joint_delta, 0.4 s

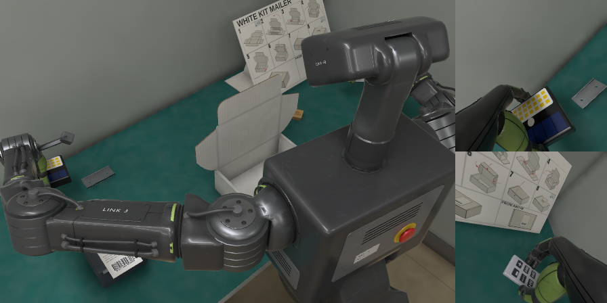R joints 40 52 -21 70 41 -66 21, 572 -532 115, 0 -1 -100, 92 -40 0, 35, tips 15 17 124, 23 68 124, 7 66 126, -11 43 56, -22 42 51. L joints 91 60 -111 64 97 -35 5, 603 473 123, 0 -1 -100, -100 0 0, 85, tips 15 2 124, 24 -99 126, 6 -98 125, -10 -43 56, -22 -41 51. Torso joints 430. Base. Camera -295 423 989, 61 -34 -71, -49 -87 0

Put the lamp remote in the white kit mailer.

R479515508528533501469485t500522495i500495499m499485494r500500500l500500500 L515533495574468498519485t500475501i500511502m500512500r500501500l500500500 B500500500
